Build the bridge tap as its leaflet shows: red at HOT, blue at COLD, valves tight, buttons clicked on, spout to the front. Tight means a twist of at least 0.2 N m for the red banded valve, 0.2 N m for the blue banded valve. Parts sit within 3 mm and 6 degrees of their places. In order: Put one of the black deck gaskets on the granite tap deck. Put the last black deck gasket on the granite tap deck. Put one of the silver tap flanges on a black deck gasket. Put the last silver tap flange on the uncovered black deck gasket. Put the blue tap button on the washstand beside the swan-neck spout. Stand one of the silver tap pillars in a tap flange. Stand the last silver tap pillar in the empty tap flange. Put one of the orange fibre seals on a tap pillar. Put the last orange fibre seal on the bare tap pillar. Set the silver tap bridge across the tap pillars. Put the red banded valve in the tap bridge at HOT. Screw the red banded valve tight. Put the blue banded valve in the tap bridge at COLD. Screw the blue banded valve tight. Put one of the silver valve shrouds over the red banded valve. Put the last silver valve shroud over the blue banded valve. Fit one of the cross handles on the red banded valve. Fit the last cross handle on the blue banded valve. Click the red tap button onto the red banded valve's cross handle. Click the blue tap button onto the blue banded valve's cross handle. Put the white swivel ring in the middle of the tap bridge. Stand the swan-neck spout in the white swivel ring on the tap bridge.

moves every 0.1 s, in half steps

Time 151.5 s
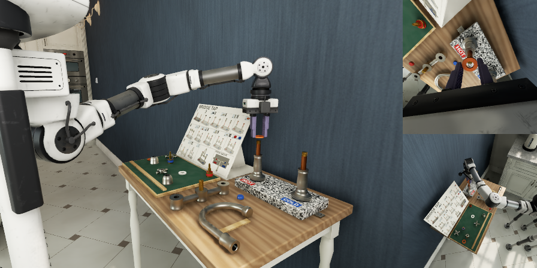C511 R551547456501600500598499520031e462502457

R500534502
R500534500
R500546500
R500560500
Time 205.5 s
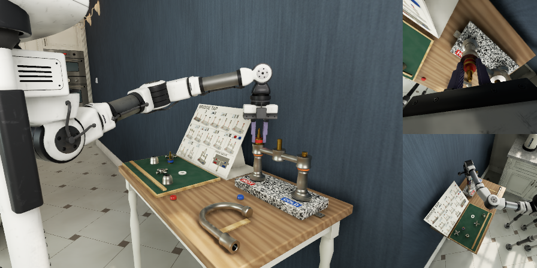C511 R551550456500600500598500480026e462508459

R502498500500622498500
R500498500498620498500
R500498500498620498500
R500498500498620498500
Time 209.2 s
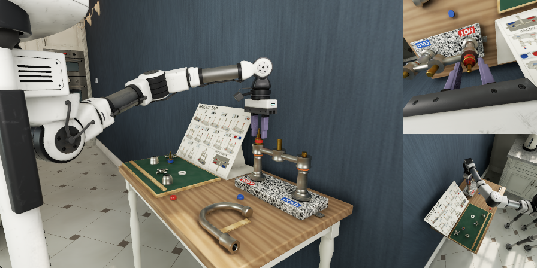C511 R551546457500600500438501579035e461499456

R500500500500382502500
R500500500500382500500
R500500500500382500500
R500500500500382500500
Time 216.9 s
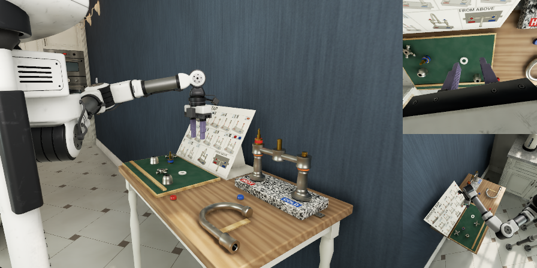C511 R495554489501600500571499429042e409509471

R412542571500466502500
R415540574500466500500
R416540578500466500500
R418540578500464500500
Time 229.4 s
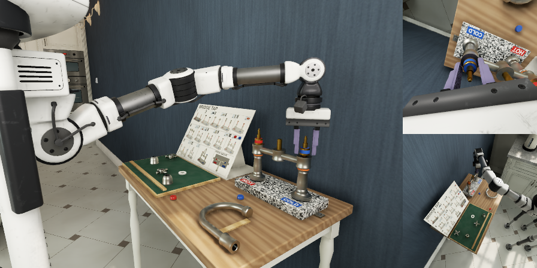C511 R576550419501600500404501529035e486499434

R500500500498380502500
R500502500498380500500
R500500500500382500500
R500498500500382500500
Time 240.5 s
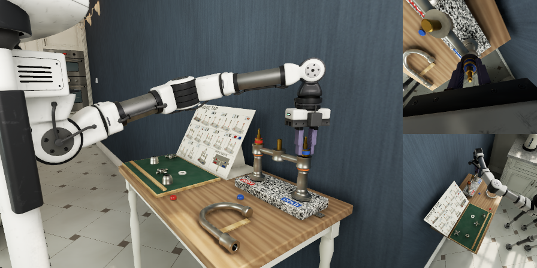C511 R576550419501600500600499506026e487505435

R502498500500620498500
R502498500500620498500
R500498500500620498500
R500498500500622498500
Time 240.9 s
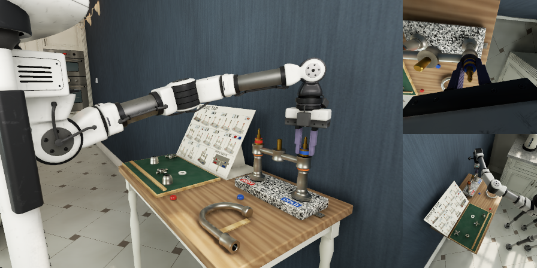C511 R576551419501600500571500430026e488507435

R500498500500622498500
R500498500500620498500
R500498500500612498500
R500498502500574500500
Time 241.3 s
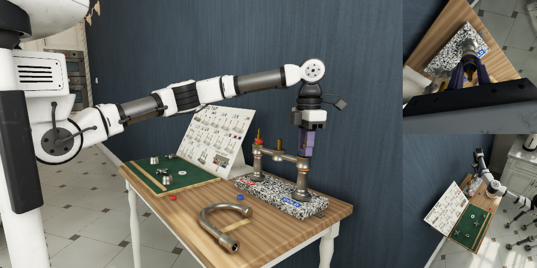C511 R576551419501600500499500400026e488508435

hold
hold
hold
R500498502500500500510
R500498502500500500509
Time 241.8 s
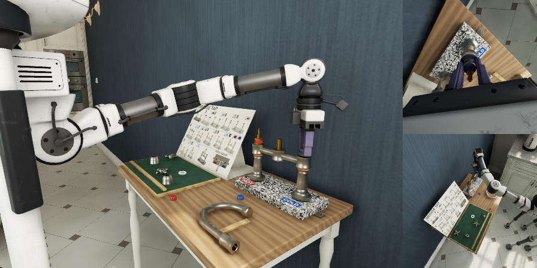C511 R576551419501600500493500400026e488508435

hold
hold
hold
hold
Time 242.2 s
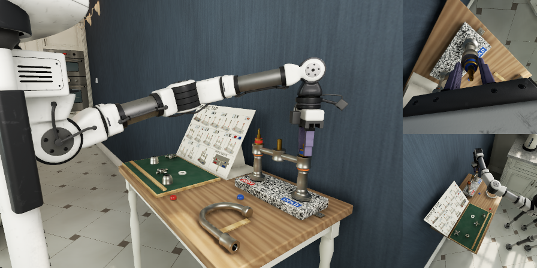C511 R576550419501600500493500400035e488508435

R500500498500474500500
R500500498500430500500
R500500500500394500500
R500500500500382500500
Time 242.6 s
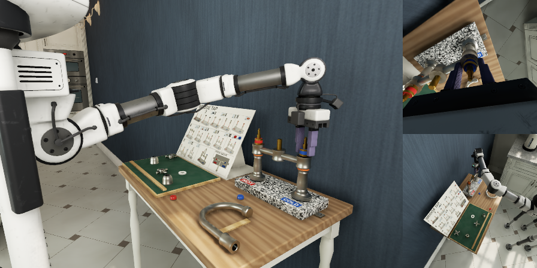C511 R576550419501600500543500410035e488507435

R500500500500380500500
R500500500498380500500
R500500500498380500500
R500500502500380500500
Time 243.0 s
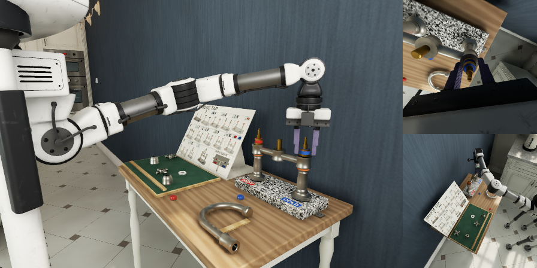C511 R576550419501600500596499471035e488506435

R500500500500380500500
R500500500500380500500
R500500500498380500500
R500500500498380500500
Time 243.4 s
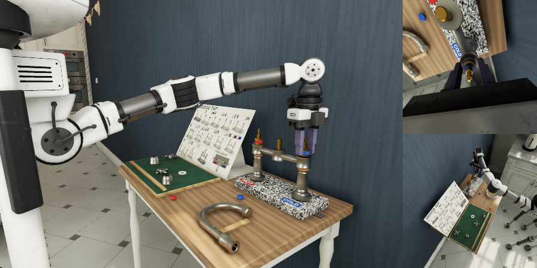C511 R576550419501600500585499552035e487505435

R500500500500380500500
R500500500500380502500
R500498498500380500500
R500500500500380500500
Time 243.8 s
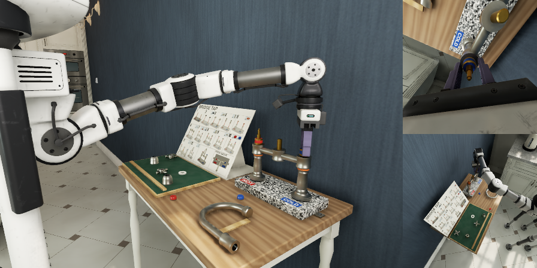C511 R576550419501600500519500598035e487503434

R500500500500380500500
R500500500498380500500
R500500500498380500500
R500500500500380500500
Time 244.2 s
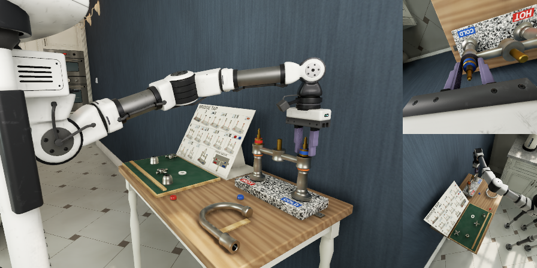C511 R576550419501600499440501580035e487502434

R500500500500380500500
R500500500500380500500
R500500500498380500500
R500498500498380502500
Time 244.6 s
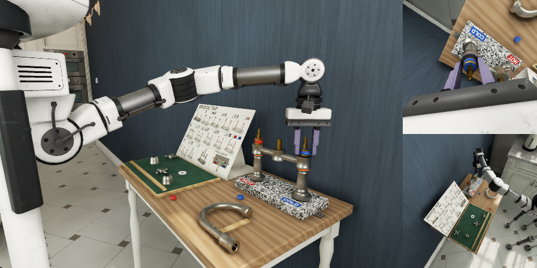C511 R576550419501600500400501508035e486500434

R500498500498380502500
R500500500500380500500
R500502500500380500500
R500500500500380500500
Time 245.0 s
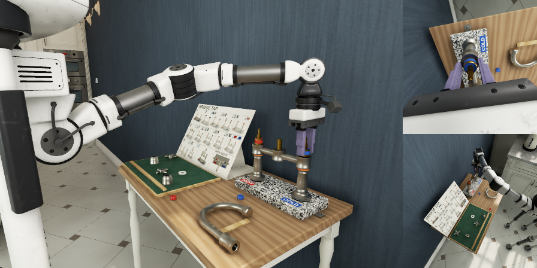C511 R576550419501600500427501432035e486497433

R500498500500406500500
R500500500500450500500
hold
hold
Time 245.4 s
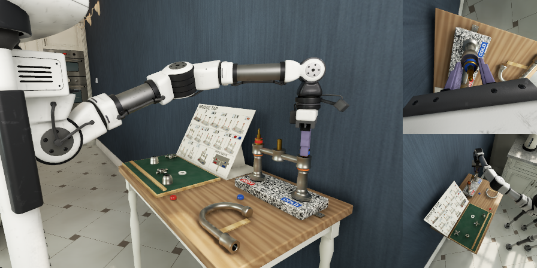C511 R576550419502600500453501412035e486496432

R500500500500500500465
hold
hold
hold
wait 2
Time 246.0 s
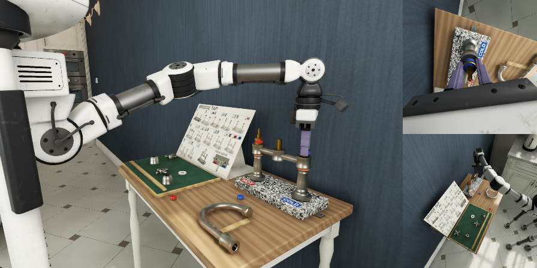C511 R576550419501600500453501412026e486496432

R500500502500526500500
R500500502500570500500
R500500502500604500500
R500500502500618500500
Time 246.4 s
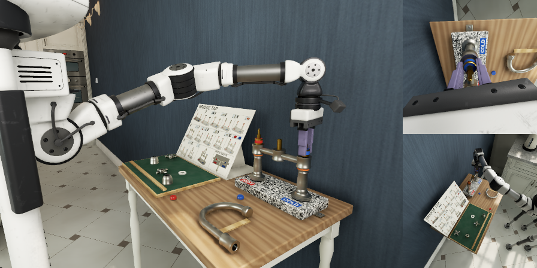C511 R576550419501600500422501437026e486497433

R500500502502620500500
R500500502502622500500
R500500502502622498500
R502500502500620498500
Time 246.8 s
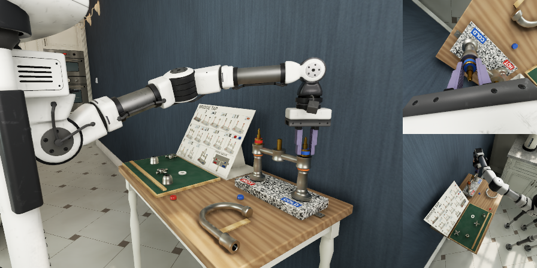C511 R576550418501600500401501516026e486500433

R502500502500620498500
R502500502500620498500
R503500504502620498500
R502498502500620498500
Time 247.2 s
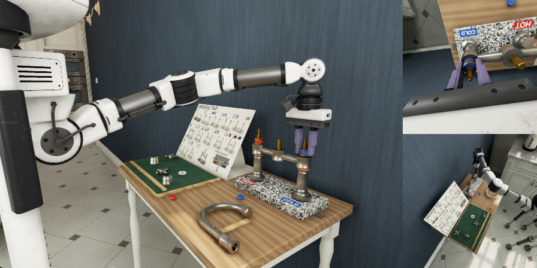C511 R576550419500600500446500584026e487502434

R502498502500620498500
R502498502500620498500
R502498502500620498500
R502498502500622498500
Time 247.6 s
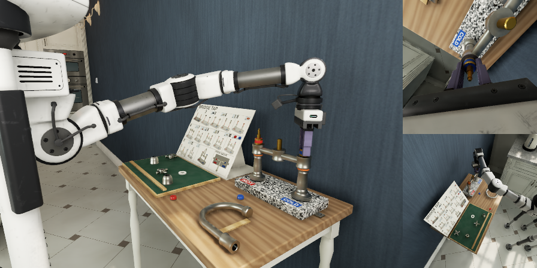C511 R576550419500600500526500597026e487504434

R502498502500622498500
R502498502500620498500
R502498502500620498500
R502498502500620498500
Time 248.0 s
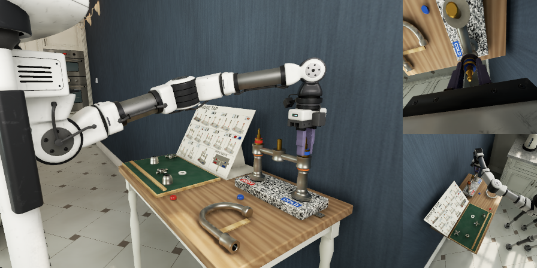C511 R576551419500600500589499545026e487505435

R502498500500620498500
R502498500500620498500
R502498500500620498500
R502498500500620498500
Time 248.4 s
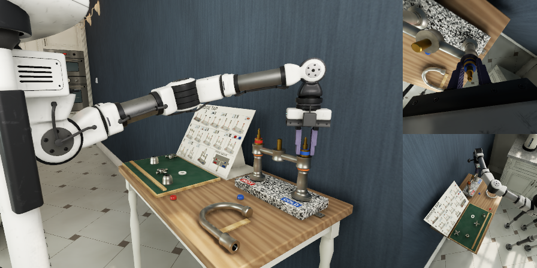C511 R576551419501600500593500464026e488507435

R500498500500620498500
R500498500500620498500
R500498500500620498500
R500498500500620498500
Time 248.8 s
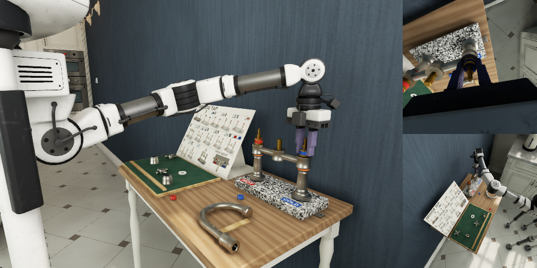C511 R576551419501600500536500407026e488508435

R500498502500596500500
R500498502500552500500
hold
hold
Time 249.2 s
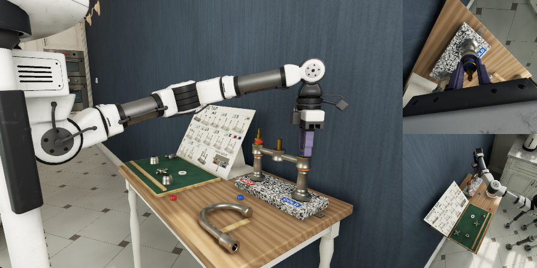C511 R576551419501600500493500400026e488509435

hold
R500498502500498500510
R500498502500498500509
hold
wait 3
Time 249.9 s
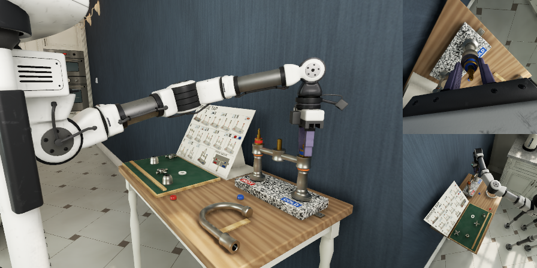C511 R576550419501600500493500400035e488508435

R500492498
R500474498
R498470500500476500500
R498482500500432500500
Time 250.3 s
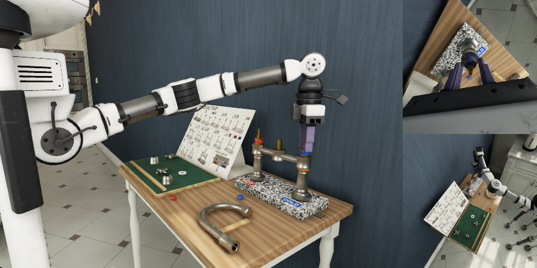C511 R576546419501600500499500400035e488506434

R500496500498398500500
R502500500498384500500
R500500500500382500500
R500500500500382500500
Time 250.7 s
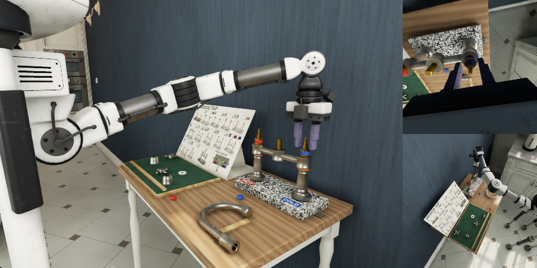C511 R576546419501600500568499426035e488505434

R500500500500382500500
R500500500498382500500
R500500500498382500500
R500500500498382500500
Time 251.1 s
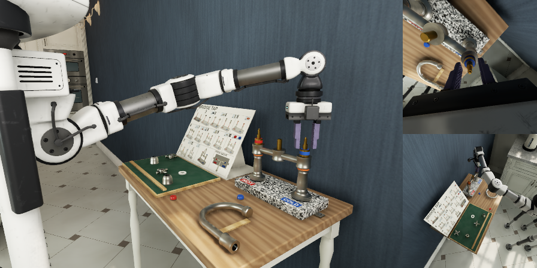C511 R576546419501600500600499499035e487504434

R500500500500382502500
R500500500500382502500
R500500500500382500500
R500500500500382500500
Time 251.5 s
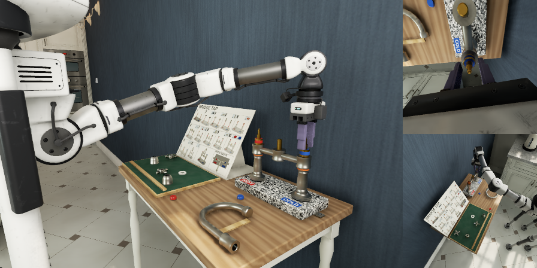C511 R576546419501600500568499573035e487503433

R500500500500382500500
R500500500500382500500
R500498500498382500500
R500498500498382500500
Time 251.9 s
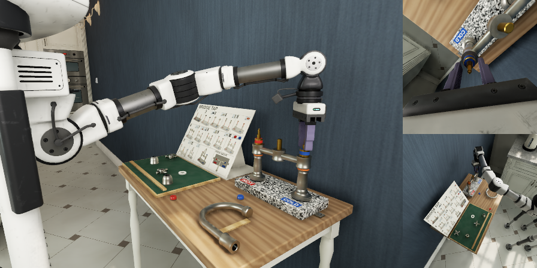C511 R576546419501600500493500600035e487501433

R500500500500382500500
R500500498500382500500e499484496
R500500500500382500500
R500500500500382500500
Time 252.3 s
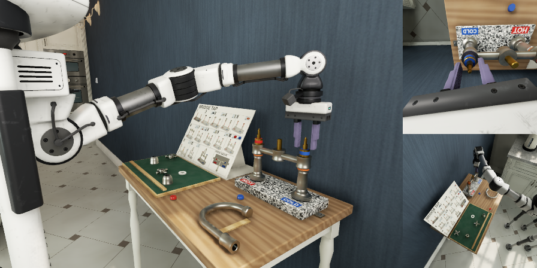C511 R576546419501600500422501563035e486498433

R500500500498384500500
R500500500498382500500
R500498500500382500500
R500500500500382502500
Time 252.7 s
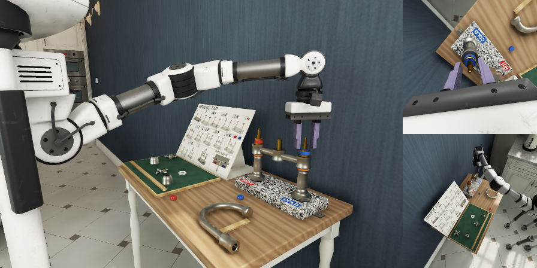C511 R576546419502600500401502486035e486496432

R500500500500408502500
R500500500498450500500
hold
R500500500
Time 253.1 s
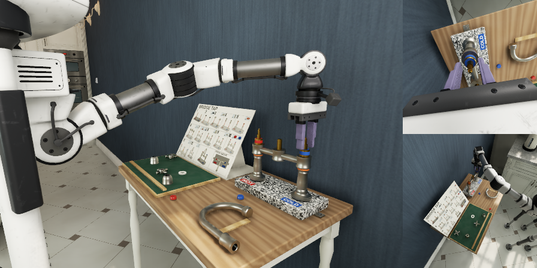C511 R576546419501600500416501446035e486495431

R502500500500502500465
hold
R500500500
hold
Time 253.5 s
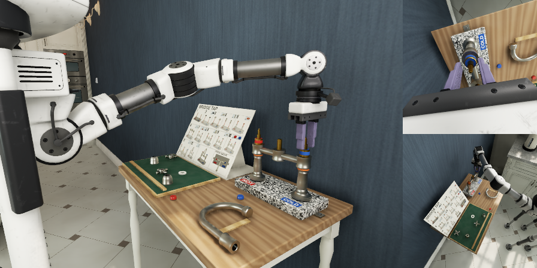C511 R576546419501600500415501447031e486496431

hold
hold
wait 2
R502510502
R502528502
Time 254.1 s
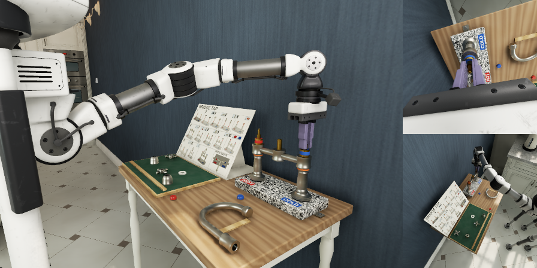C511 R576546419501600500415501447012e486496431

R502538502502522500500
R502538502500564500500
R502534502500598502500
R502534502500612500500
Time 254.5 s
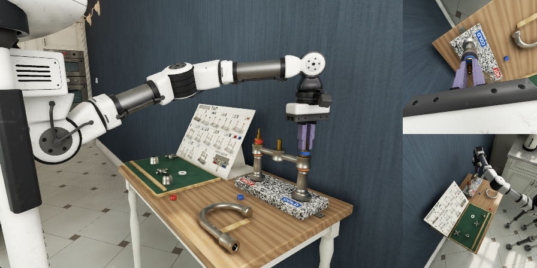C511 R576547419501600500402501481012e486497432

R502534502500616500500
R502534502500616500500
R502534502500616500500
R502534502500614500500
